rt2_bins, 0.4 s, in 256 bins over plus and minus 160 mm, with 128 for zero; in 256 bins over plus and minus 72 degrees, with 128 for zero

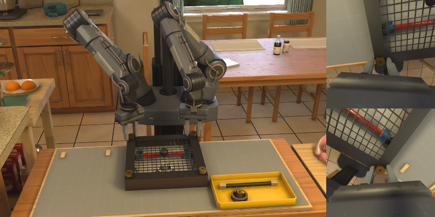R 366 -156 830, 0 0 -100, 65 -76 0, 34. L 350 100 830, 0 0 -100, -16 -99 0, 35. Base. Camera 1688 1 1592, -90 -2 -44, -1 100 -2

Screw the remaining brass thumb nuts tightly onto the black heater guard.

0 128 129 129 128 128 131 203 128 128 128 128 128 131 203 128 128 128
